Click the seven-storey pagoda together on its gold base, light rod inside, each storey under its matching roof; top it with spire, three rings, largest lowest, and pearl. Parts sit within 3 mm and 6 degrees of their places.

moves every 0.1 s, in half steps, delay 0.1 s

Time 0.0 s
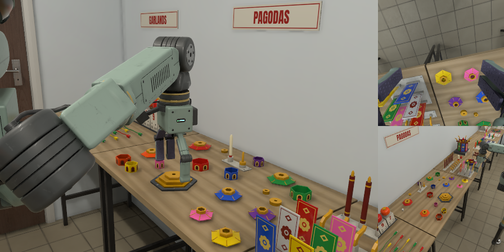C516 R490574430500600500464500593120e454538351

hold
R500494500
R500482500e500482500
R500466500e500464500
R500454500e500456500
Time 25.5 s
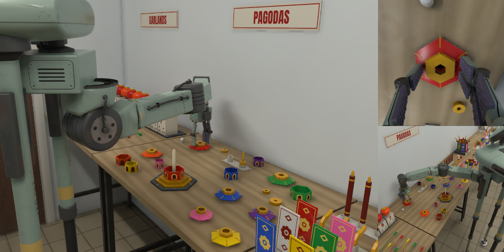C516 R510618618500600500576500564060e498554528

R500500500500500500460
R500500500500500500460
R500500500500500500490
R500500500500500500490
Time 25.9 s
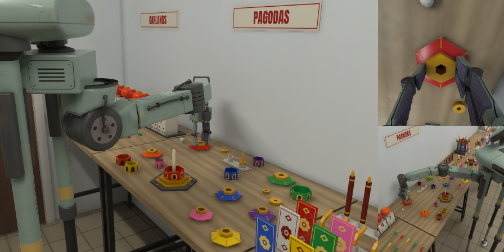C516 R510618618500600500576500564049e498554528

R500500500500500500490
hold
hold
hold
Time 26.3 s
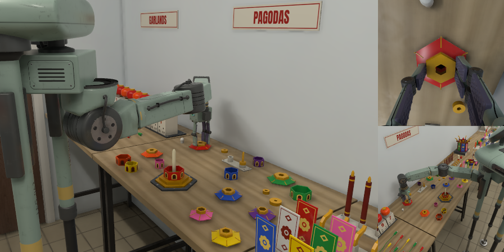C516 R510618618500600500576500564049e498554528

hold
R500488500
R499472498
R496454488
R492442475
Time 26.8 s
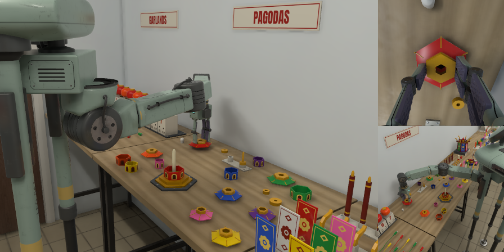C516 R510614617500600500576500564049e498552528

R485446447500502500500
R477458420
R474466403498504501500
R470468401
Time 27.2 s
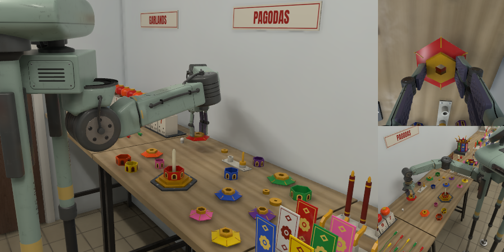C516 R506602601501600501578499563049e512543511

R471470403499504503500
R471470403499504503500
R470470401498504501500
R472472404496504502500
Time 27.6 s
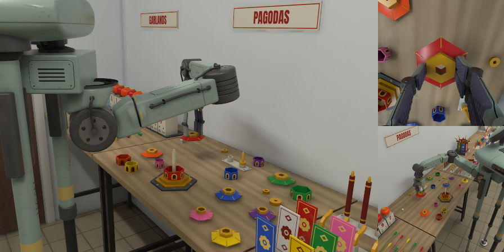C516 R500596582501600501579498561049e520538496

R472470404
R471470403498504501500e515484419
R471470403498504501500
R471470403499504503500
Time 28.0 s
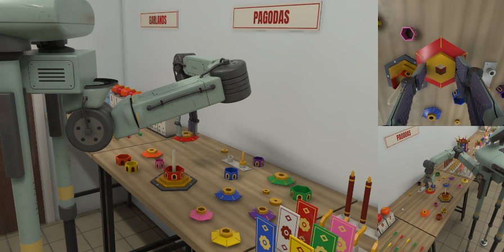C516 R494590561501600501581498559049e524533478

R471472403
R470476401498504501500
R472486409
R476494420496502502500
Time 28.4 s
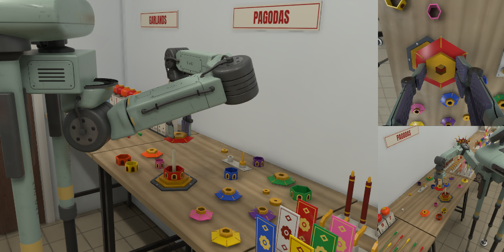C516 R488584537501600501582498557049e524528454

R484500441497502504500
R491504464
R495502485
hold
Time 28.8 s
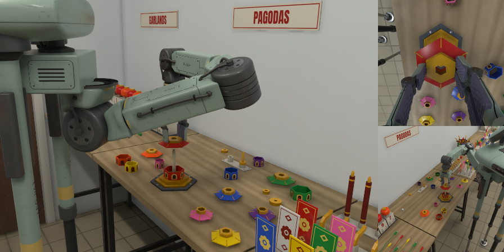C516 R485585528500600500583500556049e523529446

hold
hold
R503510501
R504520503
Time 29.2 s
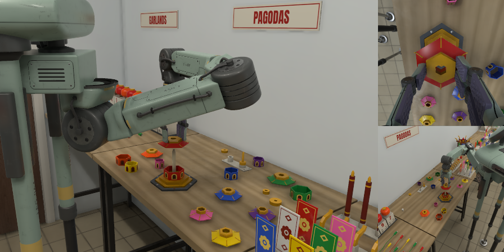C516 R485585528500600500583500556049e523529446

R502528504
R501536502502502499500
R500550500
R500558500
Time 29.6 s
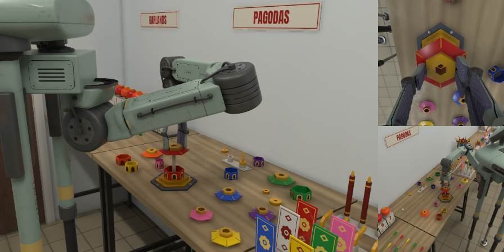C516 R486592528500600500583500555049e524532447

R500556500
R500552500
R500536500
R500524500
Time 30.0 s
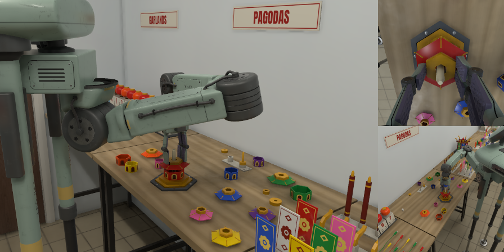C516 R486605528500600500583500555049e526537448

R500522500
R500522500
R502524499
R502532499
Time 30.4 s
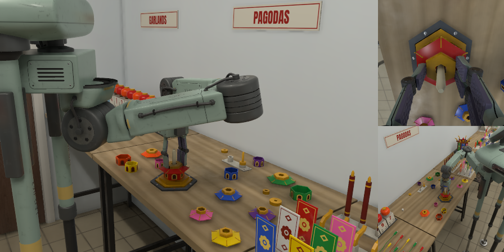C516 R485607528500600500583499555049e526538448

hold
hold
R503520501
R503510501
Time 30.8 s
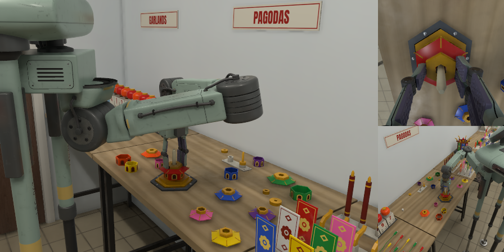C516 R485607528501600501583499555049e526538448

R503504501
R503502501498500501511
R501500502
hold
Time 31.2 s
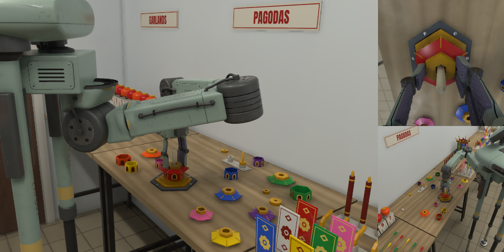C516 R486608529500600500583499555051e526538448

hold
R501498497
R502488499
R500472500
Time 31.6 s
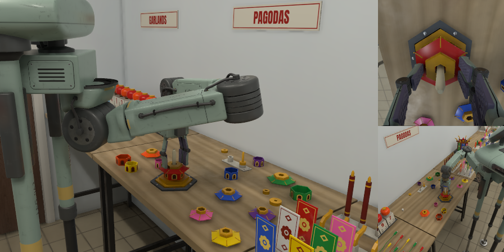C516 R486607528500600500583500555060e526538448

R500450500
R500432500500500500509
R504434500e493478495
R513450495498502501500
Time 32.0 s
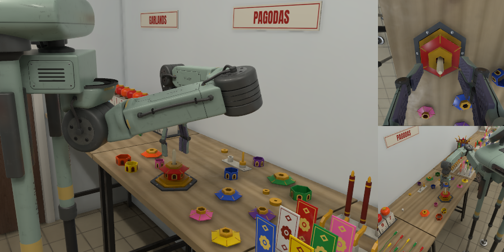C516 R486595529501600500583499555064e525533447

R541474488498506501500
R566498480498508501500
R584512476498512501500
R592518474500514500500
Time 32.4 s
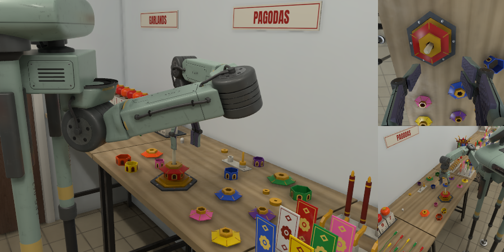C516 R497591526500600499586501551069e524533441

R598522473500514500500
R599522470500514500500
R602522471499514498500
R598520473501512497500
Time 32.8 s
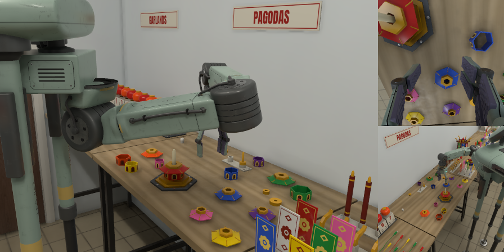C516 R518595520498600499591502541069e522538431

R599520470501514497500
R597520471499514498500
R600522472499514498500
R598522473499514498500
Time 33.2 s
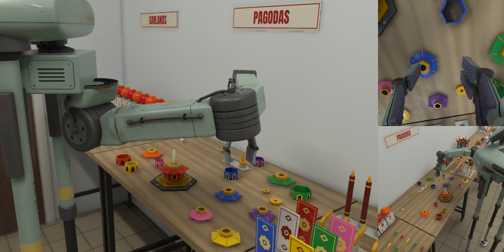C516 R543600513499600499595501530069e521543426

R598520473499514498500
R598520473501514497500
R597520474501514497500
R600520472499514498500
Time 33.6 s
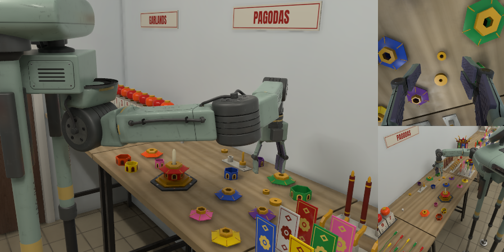C516 R562605508499600500598501521069e522545427

R591518476499512498500
R580516480501510497500
R556512487501508497500
R536508491
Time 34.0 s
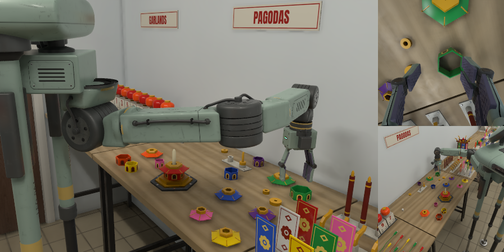C516 R581608502499600499599502512069e524548432

R515502499
hold
hold
hold
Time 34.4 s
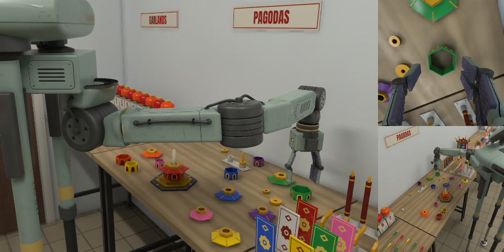C516 R584609502499600500599501511069e525549434

R502512499500502500500
R503526501
R501540502501502497500
R501546502
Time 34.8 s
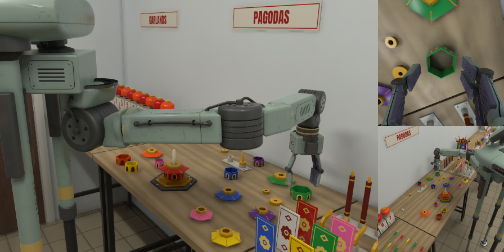C516 R585614502500600500599500510069e525551434

R502536499
R500522500
R500510500
hold
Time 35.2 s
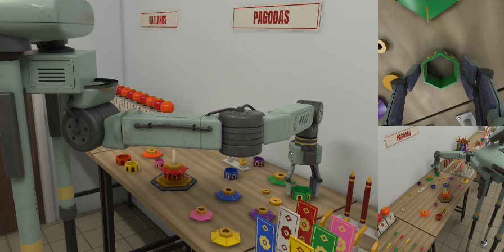C516 R585620502501600500600499510069e525554434

R500500500
R500500500500500500460
R500500500500500500460
R500500500500500500460
R500500500500500500460
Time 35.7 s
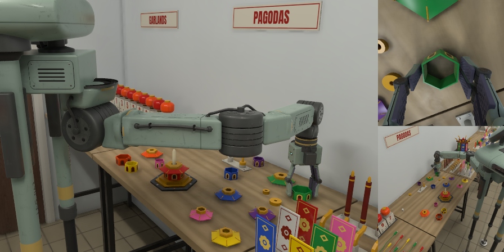C516 R585620502501600500600499510061e525554434

R500500500500500500490
R500500500500500500490
R500500500500500500490
hold
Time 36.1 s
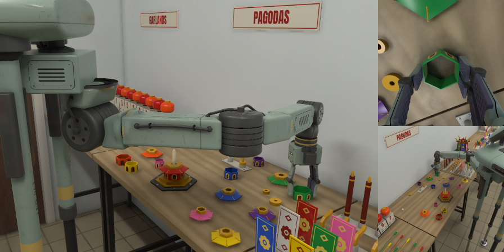C516 R585620502501600500600499510055e525554434

hold
hold
R500488500
R498472501
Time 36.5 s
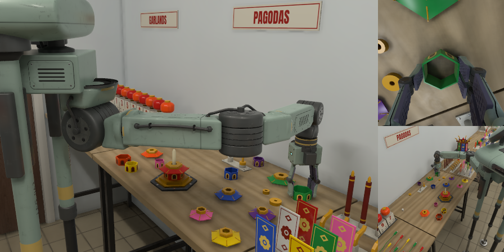C516 R585620502501600500600499510054e525554434

R492454502500498500500
R480442505e496478493
R451446514499494503500
R421460522499488503500
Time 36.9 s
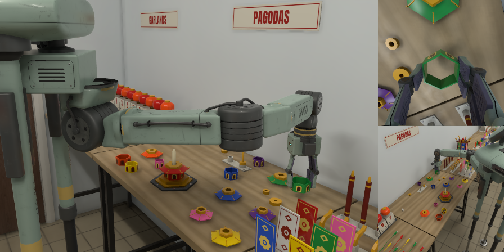C516 R583611502501600500599499511054e524550433

R408470526500486500500
R404472528501486502500
R403476526499486503500
R402476527499486503500
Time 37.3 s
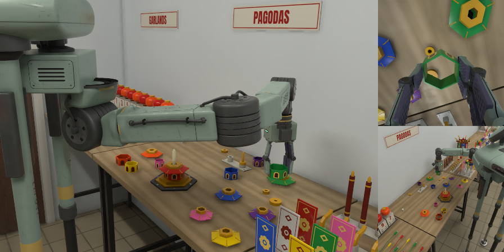C516 R561602508501600500598499522054e521544426

R402474527501486502500
R400474528501486502500
R402474527499486503500
R403474529499486503500
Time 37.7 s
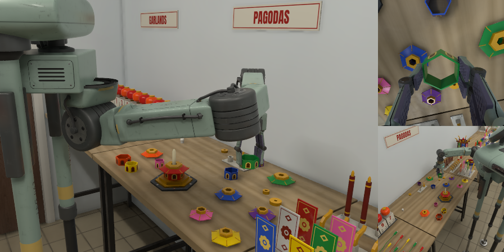C516 R539596514501600500595499532054e520540426

R403474529501486502500
R400474528501486502500
R402474527499486503500
R401474530499486503500
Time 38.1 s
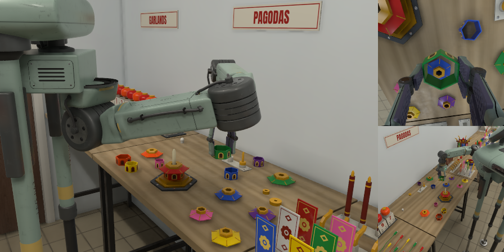C516 R521591518501600500591499541054e521536428

R401478530501486502500
R401482530501486502500
R408488526501488502500e510488551
R420496523501490502500
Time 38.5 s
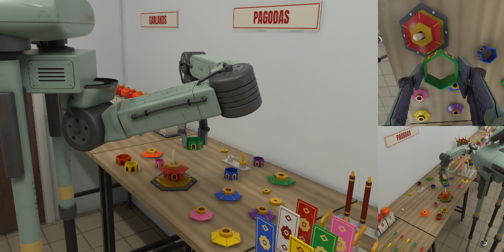C516 R499586524501600500586499550054e522531437

R443504515501492502500
R463504512501494502500
R483502506
hold
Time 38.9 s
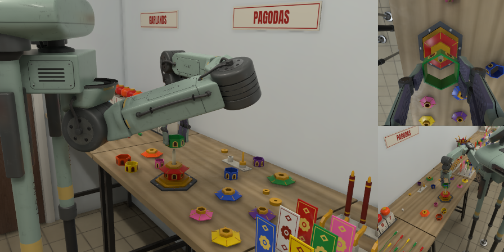C516 R485586528500600500583500556054e523529446

hold
R504512503
R504526504500502500500
R504546503
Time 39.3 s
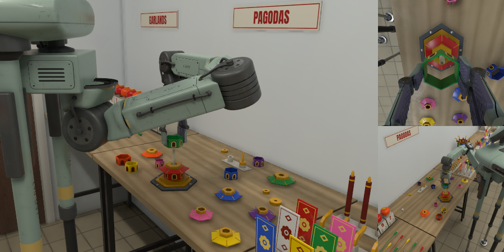C516 R485587528500600500583500556054e524529446

R500562500500500500500
R500558500
R500546500
R500532500
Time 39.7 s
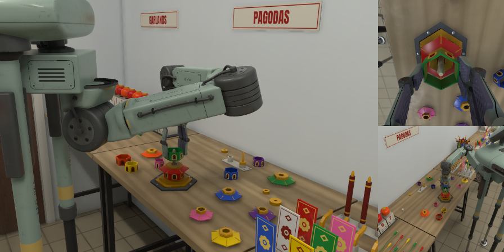C516 R486599529500600500583500555054e525534447

R500524500
R500522500
R500524500
R502524499
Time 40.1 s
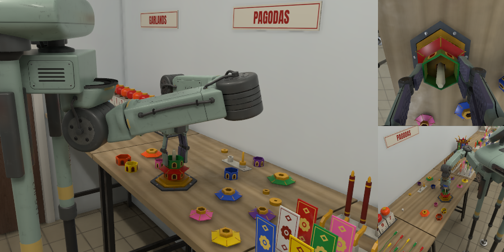C516 R485605529500600500583500555054e526537448

R502532499
hold
hold
R502520499
